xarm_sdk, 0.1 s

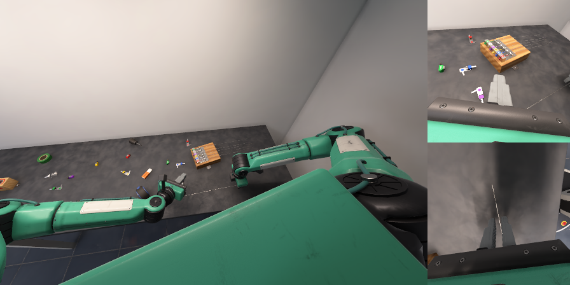R 357 -265 27, -1 -7 -100, -98 19 0, 11. L 460 -7 114, 65 -60 -47, -68 -73 0, 0. Base. Head -22 51. Camera 125 -30 760, 58 -23 -78, -38 -93 0
right.set_servo_cartesian([357.0, -265.0, 26.6, -180.0, -4.2, -100.7])
right.set_gripper_position(85)
left.set_servo_cartesian([459.6, -7.3, 114.1, 179.9, -62.0, -42.9])
left.set_gripper_position(0)
base.move(0.0, 0.0, 0.0)
head.move(-22.1, 51.4)

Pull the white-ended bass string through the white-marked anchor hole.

right.set_servo_cartesian([356.8, -262.7, 19.3, -180.0, -4.2, -100.7])
left.set_servo_cartesian([459.6, -7.5, 114.1, 179.9, -62.0, -42.9])
